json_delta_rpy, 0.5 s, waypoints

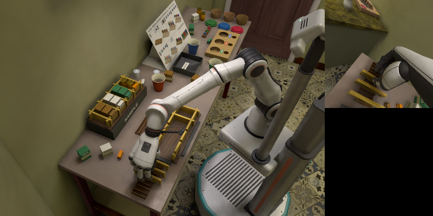R 194 648 83, 0 -1 -100, -43 90 -1, 19, tips 21 46 176, 34 86 178, 9 87 178, -14 57 94, -31 55 84. Base. Camera -296 1007 1188, 50 -44 -75, -64 -77 1

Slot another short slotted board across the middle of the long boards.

{"arm": {"position": {"x": -1.3, "y": 0.6, "z": -31.7}, "rotation": {"roll": 0.3, "pitch": 0.1, "yaw": -0.1}, "thumb": {"thumb_x": 0.2, "thumb_y": 0.7, "thumb_z": 0.3}, "index": {"index_x": 0.0, "index_y": -0.3, "index_z": 0.0}, "ring": {"ring_x": 0.0, "ring_y": -0.1, "ring_z": -0.4}, "little": {"little_x": 0.5, "little_y": -0.6, "little_z": -0.6}}, "base": {"forward": 0.1, "left": -0.1, "turn_left": 0.0}}
